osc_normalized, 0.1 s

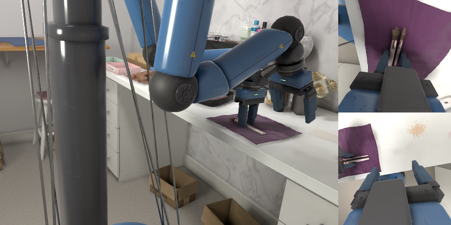R 398 -224 884, 38 0 -93, 0 -100 0, 94. L 454 -12 767, 0 0 -100, 100 1 0, 34. Base. Camera -302 -709 1126, 50 80 -32, 86 -51 6

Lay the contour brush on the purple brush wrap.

[0.000, 0.000, 0.000, 0.000, 0.000, 0.000, -0.99, 0.002, 0.000, 0.070, 0.000, 0.007, 0.000, 0.28, 0.000, 0.000, 0.000]
